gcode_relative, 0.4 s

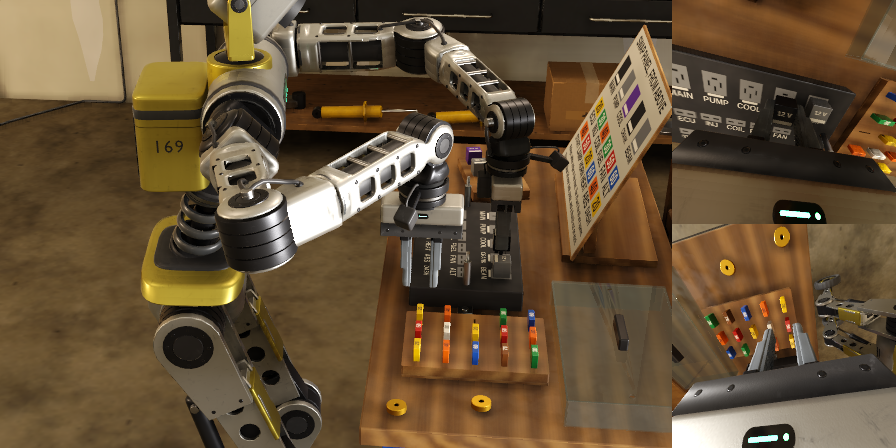R 304 -328 148, 0 0 -100, -99 13 0, 26. L 462 -78 76, 0 0 -100, -13 -99 0, 27. Base. Camera 160 -1653 913, 2 89 -46, 100 -2 0

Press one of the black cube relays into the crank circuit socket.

T2 G91 G1 X-0.7 Y0.5 Z-3.3 A0.0 B0.0 C-0.3 S0.0
